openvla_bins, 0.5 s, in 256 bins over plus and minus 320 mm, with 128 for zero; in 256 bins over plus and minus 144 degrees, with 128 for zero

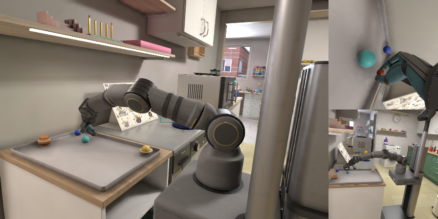R -353 121 984, 27 72 64, -84 -15 52, 7, tips 13 26 104, 13 53 106, 6 37 57. Base. Camera 348, 5 -98 -18

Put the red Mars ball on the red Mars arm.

143 130 112 108 121 140 0 128 128 128 128 128 128 128 128 128 128 128 128
